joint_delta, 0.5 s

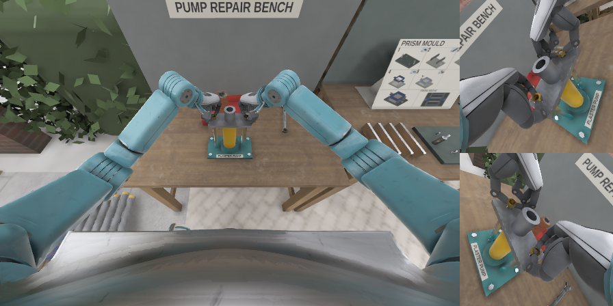R joints 53 22 -51 91 39 -71 20, 551 -67 207, 1 2 -100, 86 50 2, 7, tips 17 31 106, 18 61 108, 6 45 63. L joints 46 16 -40 93 31 -77 13, 547 65 211, 3 -2 -100, -86 50 -3, 6, tips 18 -32 106, 18 -61 107, 6 -45 63. Torso joints 389. Base. Head 0 58. Camera 111 0 651, 53 0 -85, 0 -100 0

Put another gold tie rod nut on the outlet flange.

R500499499498500500500493t500503498i501494497m500500500 L496501499496499506498494t499497499i501506498m500500500 B500500500
